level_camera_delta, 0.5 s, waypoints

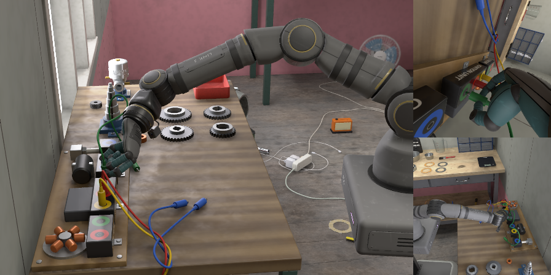R -210 572 1052, -80 54 -26, 36 7 -93, 4, tips 15 26 90, 15 48 92, 5 38 53. Camera 645, 0 43 90, 100 0 0

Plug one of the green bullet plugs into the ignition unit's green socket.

R494504492499500501496t500504499i501495497m500500500
